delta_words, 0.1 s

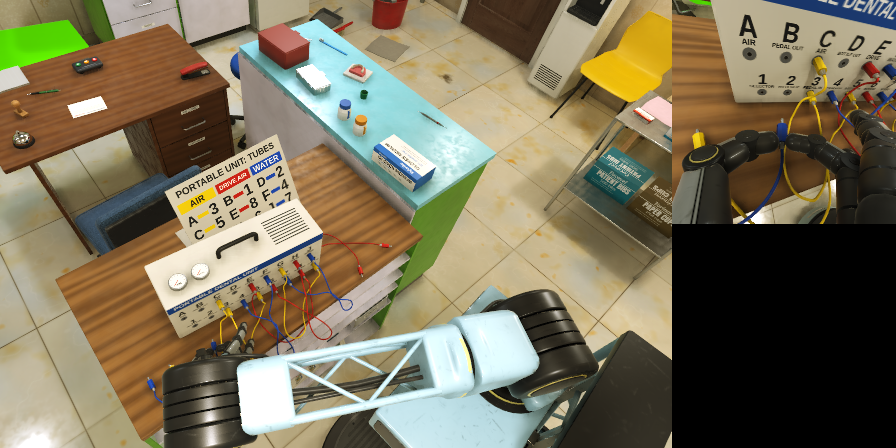R -226 1233 443, -22 58 78, 91 -16 37, 7, tips 0 -18 158, 30 94 177, 0 12 161, -30 94 177. Base. Camera 1303, 8 80 59, 100 -9 0

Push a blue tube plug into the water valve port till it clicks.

R left 7 up 1 away 17 tipaway 2 ccw 8 tipleft 1 close 7t500516490m500476483r500500500 B500500500
